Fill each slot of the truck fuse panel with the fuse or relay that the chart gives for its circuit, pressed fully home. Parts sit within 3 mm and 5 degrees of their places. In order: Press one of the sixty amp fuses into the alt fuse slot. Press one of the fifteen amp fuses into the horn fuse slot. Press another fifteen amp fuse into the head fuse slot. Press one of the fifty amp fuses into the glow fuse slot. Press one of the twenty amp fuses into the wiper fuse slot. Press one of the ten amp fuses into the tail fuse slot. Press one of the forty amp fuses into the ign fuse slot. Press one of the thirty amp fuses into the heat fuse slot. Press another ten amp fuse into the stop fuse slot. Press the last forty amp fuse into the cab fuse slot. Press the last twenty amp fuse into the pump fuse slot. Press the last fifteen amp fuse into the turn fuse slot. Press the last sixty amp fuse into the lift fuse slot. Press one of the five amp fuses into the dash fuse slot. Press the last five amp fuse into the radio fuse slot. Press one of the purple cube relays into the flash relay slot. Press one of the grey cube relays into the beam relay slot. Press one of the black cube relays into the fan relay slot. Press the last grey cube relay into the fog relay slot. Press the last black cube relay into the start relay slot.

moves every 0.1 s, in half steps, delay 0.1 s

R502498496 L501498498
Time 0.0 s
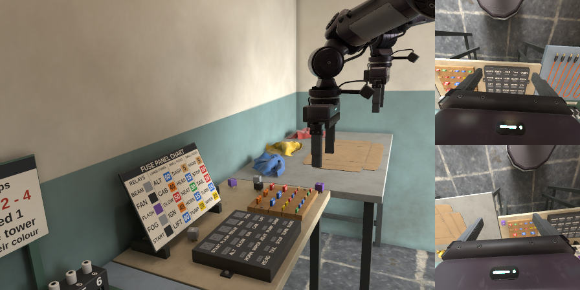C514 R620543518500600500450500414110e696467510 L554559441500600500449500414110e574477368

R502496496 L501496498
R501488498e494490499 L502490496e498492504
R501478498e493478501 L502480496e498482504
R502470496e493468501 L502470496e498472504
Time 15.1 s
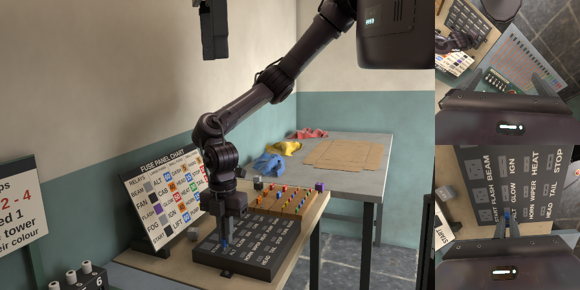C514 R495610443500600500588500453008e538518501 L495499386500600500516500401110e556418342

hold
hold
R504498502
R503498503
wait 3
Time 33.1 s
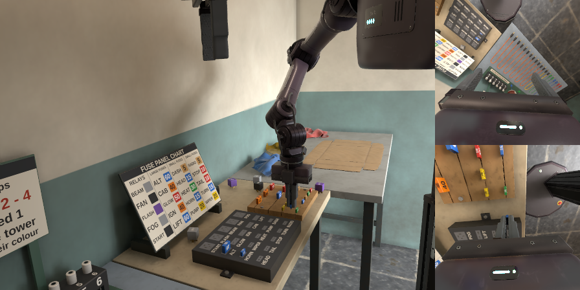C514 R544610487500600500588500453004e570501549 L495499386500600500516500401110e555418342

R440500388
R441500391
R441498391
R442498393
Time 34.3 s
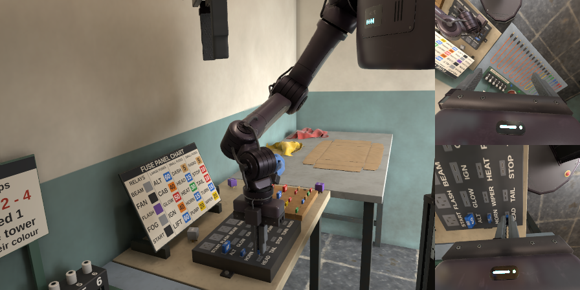C514 R515612433500600500588500453004e548526500 L495499385500600500516500401110e556418342

hold
hold
hold
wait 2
R503498503
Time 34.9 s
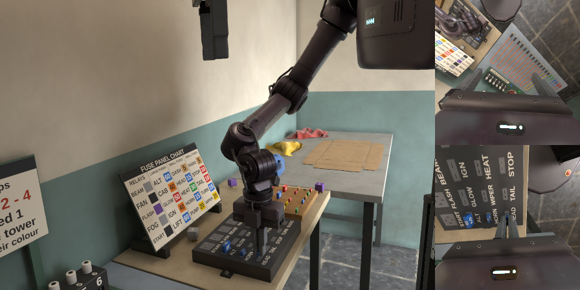C514 R515613432500600500588500453004e548526500 L495499385500600500516500401110e556418342

hold
hold
hold
R501504503
R503508503
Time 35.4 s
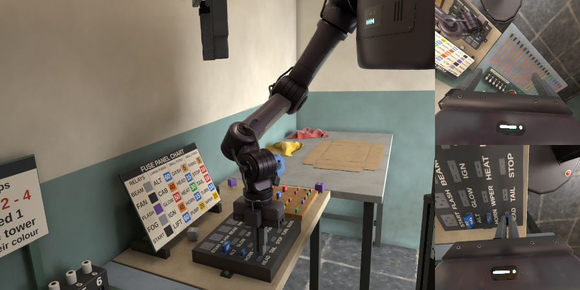C514 R515613433500600500588500453004e548526500 L495499386500600500516500401110e556418342

R503514503
R502518501
R505522504
R506524505
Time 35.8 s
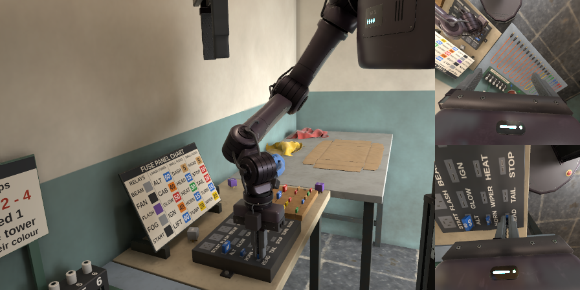C514 R515615433499600500588500453004e548526500 L495499386500600500516500401110e556418342

R505524504
R503516503
R504508502
R502500501
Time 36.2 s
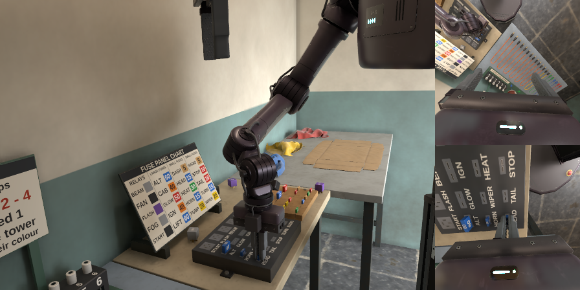C514 R515615433500600500588500453004e548526500 L495499386500600500516500401110e555418342

hold
R502498501
hold
hold
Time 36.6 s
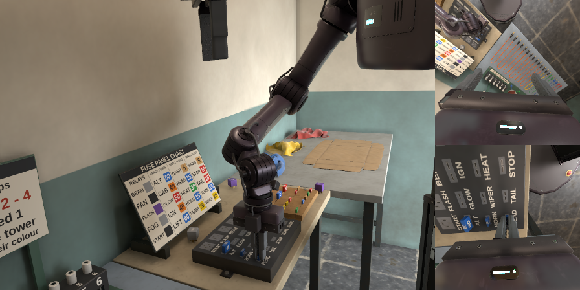C514 R515615433500600500588500453004e548526500 L495499385500600500516500401110e555418342

R502498501500500500512
hold
hold
hold
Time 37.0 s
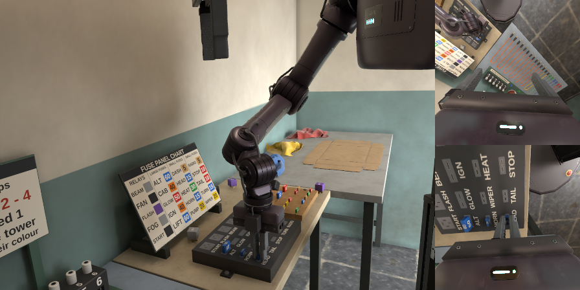C514 R515615433500600500588500453015e548526500 L495499385500600500516500401110e556418342

R502496501502500501506
R502488501
R503478503500500500504
R508476517
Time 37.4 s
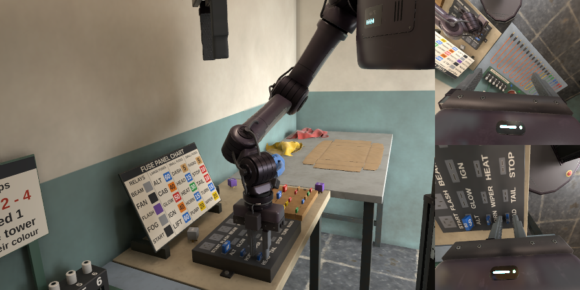C514 R515614433500600500588500453026e548526500 L495499385500600500516500401110e556418342

R514478533
R523484565e513488560
R533488593
R539494614
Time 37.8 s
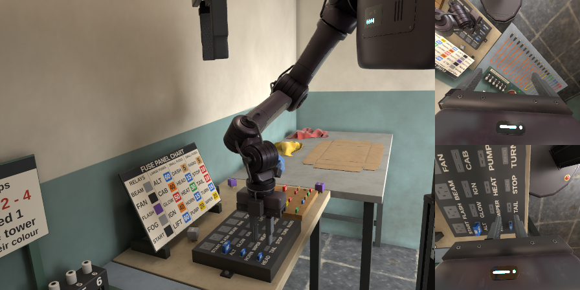C514 R518610443500600500588501453026e550525508 L495499385500600500516500401110e556418342

R542498622
R545500625
R544500622
R542500622
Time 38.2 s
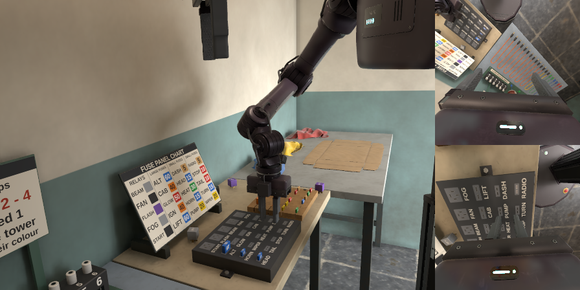C514 R527609471500600500588500453026e559517531 L495499386500600500516500401110e556418342

R544500622
R544500622
R543500624
R544498622
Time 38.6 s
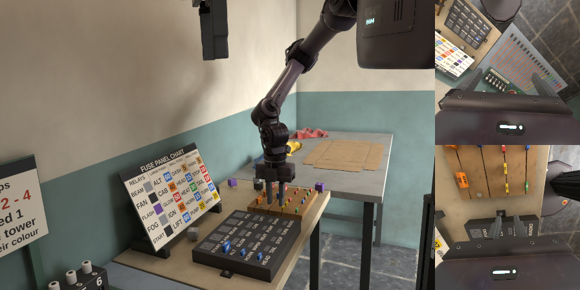C514 R536609498500600500588500453026e569499550 L495499386500600500516500401110e555418342

R545498621
R543502620
R541504619
R539506605
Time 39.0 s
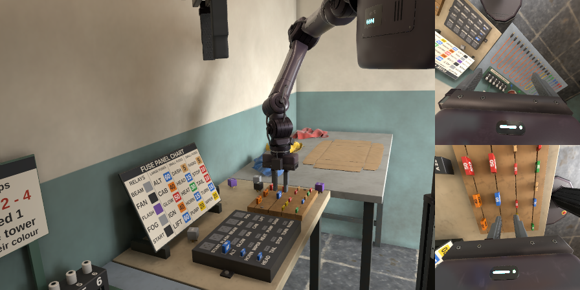C514 R544610525500600500588500453026e574480558 L495499386500600500516500401110e555418342

R534508590
R527510573
R521510555
R516508538
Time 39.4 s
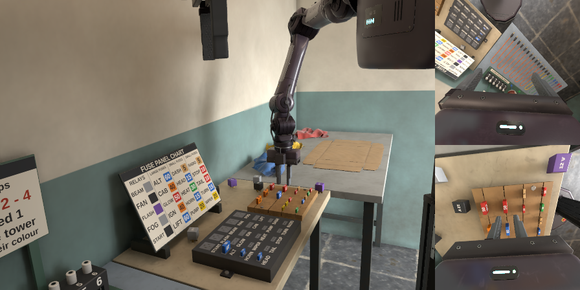C514 R551612544500600500588500453026e574472560 L495499386500600500516500401110e555418342

R510504522
R505500509
hold
hold
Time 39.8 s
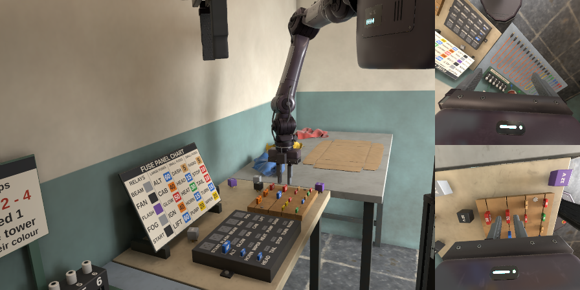C514 R552613549500600500588500453026e574472560 L495499386500600500516500401110e555418342

hold
hold
hold
R502498495
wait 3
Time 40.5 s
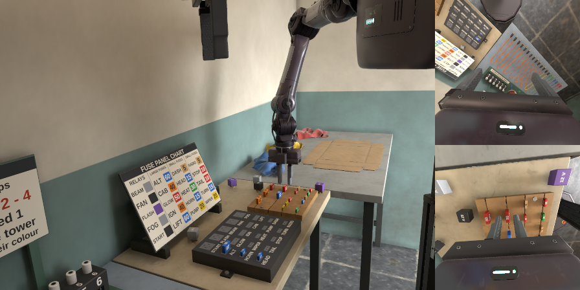C514 R552613548500600500588500453026e574472560 L495499386500600500516500401110e555418342

R503512499
R503526499
R501524498
R500516500500500500474
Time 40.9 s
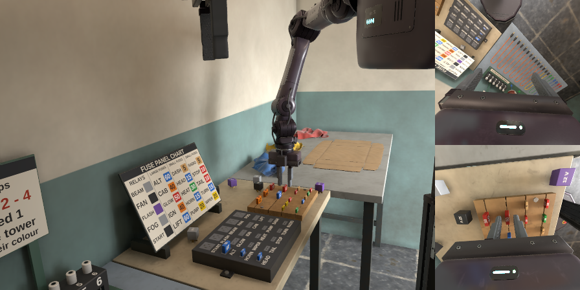C514 R552616548500600500588500453026e575475560 L495499386500600500516500401110e555418342

R503508499
hold
hold
hold
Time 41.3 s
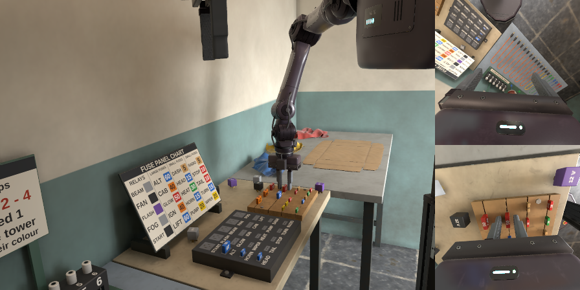C514 R552618549500600500588500453021e575477559 L495499386500600500516500401110e555418342

hold
R501496498
R501478498
R500460496
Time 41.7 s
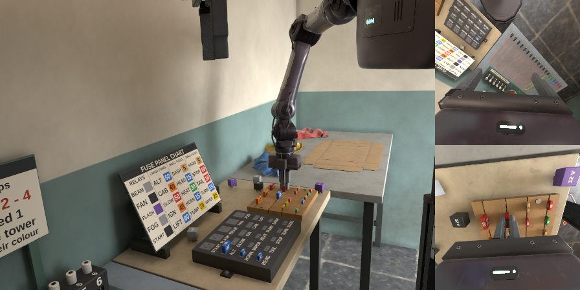C514 R552618549500600500588500453008e575477559 L495499386500600500516500401110e555418342

R496454485
R485458469
R470470440
R455480414
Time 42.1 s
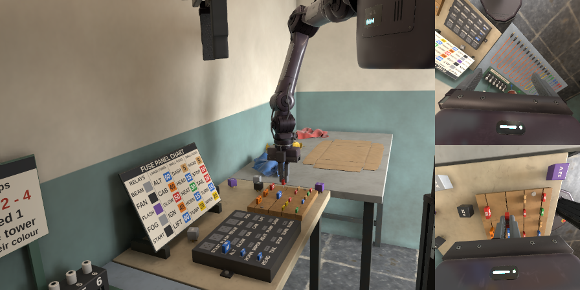C514 R550610545500600500588500453008e574469560 L495499386500600500516500401110e555418342

R443490396
R439496387
R438498385
R438498385e472590465
